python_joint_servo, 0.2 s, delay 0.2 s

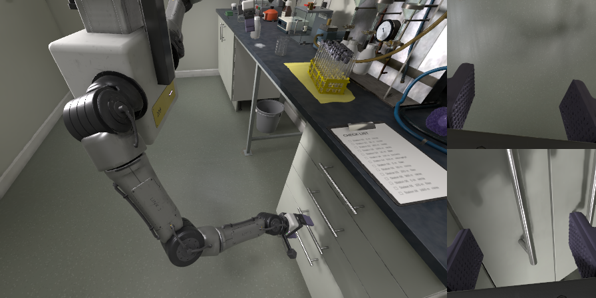R joints 23 20 -47 67 -14 -18 -38, 610 -152 539, 83 25 -49, -47 -14 -87, 86. L joints 29 109 -11 112 115 -91 18, 351 509 1097, 18 -9 -98, 0 -100 9, 85. Torso joints 374. Base. Camera 331 -576 1320, -6 74 -67, 100 10 1
right.servo_j([0.399, 0.344, -0.814, 1.169, -0.252, -0.318, -0.670])
right.gripper.move(0.086)
left.servo_j([0.515, 1.899, -0.184, 1.947, 2.002, -1.581, 0.315])
left.gripper.move(0.085)
torso.move(0.374)
base.move(0.000, 0.000, 0.000)

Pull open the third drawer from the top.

right.servo_j([0.489, 0.215, -0.768, 0.872, -0.316, -0.169, -0.665])
right.gripper.move(0.028)
left.servo_j([0.740, 1.892, -0.410, 2.023, 1.996, -1.397, 0.329])
left.gripper.move(0.060)
